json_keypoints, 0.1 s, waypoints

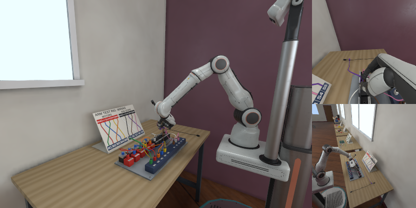R 629 60 140, 56 -19 -81, -32 -95 1, 0, tips 19 57 175, 24 85 178, 10 64 89, -14 62 79, -31 59 72. Base. Camera 69 1027 533, 52 -83 -19, -85 -53 2
{"arm": {"points": [561.9, 83.5, 236.3, 632.3, 69.8, 139.6, 625.9, 50.8, 139.7], "thumb": [19.0, 57.0, 174.9], "index": [23.7, 84.5, 178.1], "middle": [9.7, 64.3, 89.1], "ring": [-14.4, 61.5, 79.1], "little": [-31.2, 59.3, 72.1]}, "base": [0.0, 0.0, 0.000]}

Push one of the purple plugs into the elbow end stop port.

{"arm": {"points": [554.8, 78.9, 195.8, 625.4, 66.2, 99.1, 618.9, 46.6, 99.1], "thumb": [22.5, 74.0, 168.4], "index": [25.2, 66.0, 171.1], "middle": [9.6, 64.3, 89.2], "ring": [-14.9, 61.4, 79.1], "little": [-30.2, 58.6, 72.5]}, "base": [0.0, -0.7, 0.000]}
